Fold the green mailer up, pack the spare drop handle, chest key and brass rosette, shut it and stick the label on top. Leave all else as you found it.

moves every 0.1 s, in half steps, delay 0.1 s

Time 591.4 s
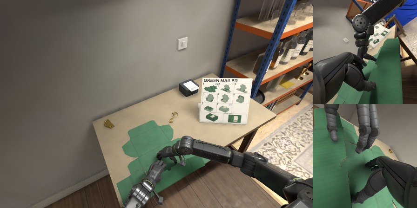C543 R494718364498600502403498526081t511491603i518589604m503593604r489590602l476588586e586675333 L487706343522588543461548421050t516490604i518427605m503427605r490427602l477426592e432660244

Rt503503501m502498502 L514468447t490506500i500497500m500497500r500497500l500496499
L511466433t493505500i500500499m500499500r500499500l500499500
Rm500498502 L503484431497502501500t495510500i500496500m500495500r500495500l500496499
Rt501504500m499497502 L499502431494502504500t498507499i500499500m500498500r500498500l500499500
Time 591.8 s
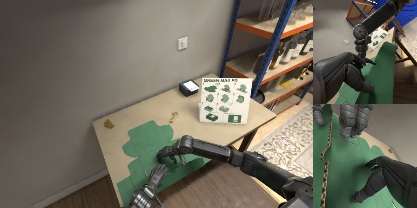C543 R494718364498600501403498526081t513490603i518589604m505592604r489590602l476588586e587675333 L489701334522587544461549422055t508493605i518425605m503425605r490424602l477423591e431661236

L496516432490502505500t500511499i500494500m500495500r500495500l500495498
Rm499497502 L495520434490500505500t503508499
Rt501504501m499496502 L496514455t505503500
L498506478t505499501
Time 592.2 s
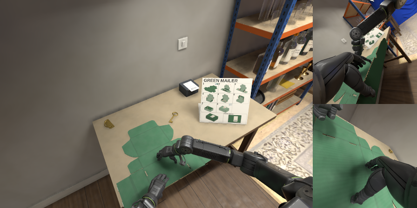C543 R494718364498600501403498525081t513490602i518589604m504592605r489590602l476588586e587675333 L488704322519590539459543420072t508504604i518420605m503420605r490420602l477419589e429659227

hold
Rm499495502 L500500500
Lt501499500
Rm499495503
hold
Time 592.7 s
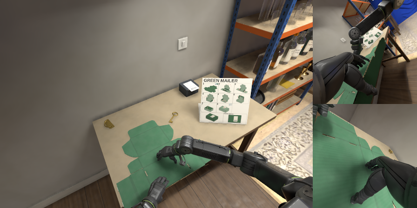C543 R494718364497600501403497525081t513490603i518589604m504591605r489590602l476588586e587675333 L488704320519590538459543419070t512502605i518419605m503420605r490419602l477418589e429659225

L499500502
Rm499494502 L497500503
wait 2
L499500502
Rm499494502
hold
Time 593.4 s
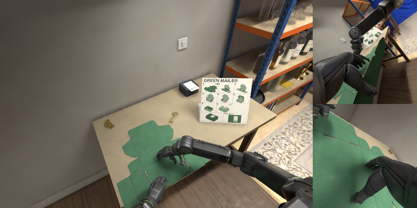C543 R494718364497600501403497525081t513490603i518589604m504591605r489590602l476588586e587675333 L488705320519590538459543419070t512502605i518419605m503420605r490419602l477418589e429658225

Rm499493502
hold
hold
hold
hold
Rt501504501m499492502
hold
hold
hold
hold
Rm499492502
hold
hold
Rm499491502
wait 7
Rm499490503 L459512489495502502500
Rt500505501 L421524482490504505500
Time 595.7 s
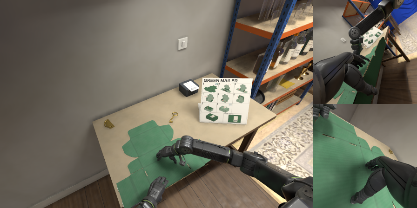C543 R493718364497600501403497525081t513490603i518589604m503590605r489590602l476588586e587675333 L487705320519590538459543419070t512502605i518419605m503420605r490419602l477418589e429659225

L406518498490506503500
L423500526495508502500
L457484556497514501500
Rt501504501 L483476573497518501500e491376640
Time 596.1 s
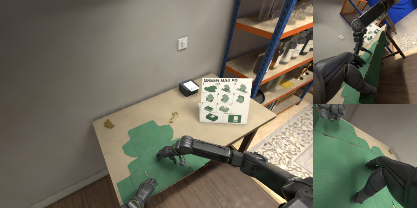C543 R493718364497600502403497525081t512490603i518589604m503590605r489590602l476588586e587675333 L474708321519592533455539420070t513502605i518419605m503420605r490419602l477418589e424646227

L505476577499520502500e510380652
L524478571499522504500i500502500m500502500r500502500l500502501e527406637
Rm499490502 L547486557499522504500t499493501i500504501m500501500r500506500l500505502e535444614
L564496540499522502500t499485502i500507501m500503500l500505502e536476591
